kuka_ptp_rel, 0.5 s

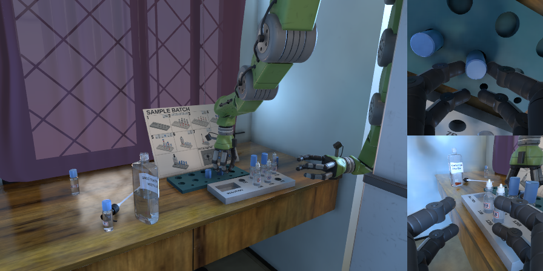R joints 52 -6 2 51 128 -148 13, 295 -124 851, 34 94 0, 94 -34 0, 43, tips 19 -29 146, 18 29 146, -18 29 146, -18 -29 146. L joints -17 17 24 34 154 89 -73, 534 61 792, 0 -1 -100, 45 -89 1, 21, tips 18 19 146, 18 -18 145, -18 -13 143, -18 11 143. Torso joints 836. Base. Camera -347 646 1206, 85 -47 -25, -48 -88 1

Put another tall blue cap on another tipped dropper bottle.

R: PTP_REL {A1 0.06, A2 -0.07, A3 0.04, A4 0.05, A5 0.06, A6 -0.12, A7 0.07}
L: PTP_REL {A1 -0.02, A2 -2.19, A3 2.81, A4 1.74, A5 -1.25, A6 3.08, A7 -0.71}
L: GRIP(1.3)
L: SET_thumb({thumb_x 0.0, thumb_y -33.9, thumb_z -18.3})
L: SET_index({index_x 0.0, index_y 46.9, index_z -28.5})
L: SET_middle({middle_x 0.0, middle_y 43.8, middle_z -26.7})
L: SET_ring({ring_x 0.0, ring_y -43.7, ring_z -27.2})
